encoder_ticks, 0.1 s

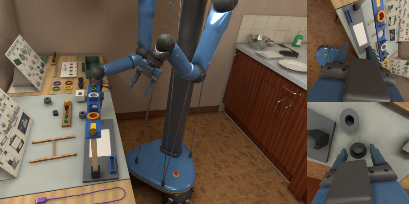R joints 20 -7 92 1 -74 -7, 401 -330 32, 17 -4 -98, -23 -97 0, 70. L joints -17 13 122 9 -107 36, 516 43 338, 38 -28 -88, 17 -92 37, 57. Torso joints 820. Base. Camera 1264 504 813, -76 -39 -52, -50 86 8
2279,1963,3093,2062,1201,1963,70,1850,2192,3435,2154,827,2462,57,820,0,0,2048

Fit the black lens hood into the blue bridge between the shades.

2279,1964,3092,2062,1201,1963,30,1850,2192,3435,2154,827,2462,57,820,0,0,2048
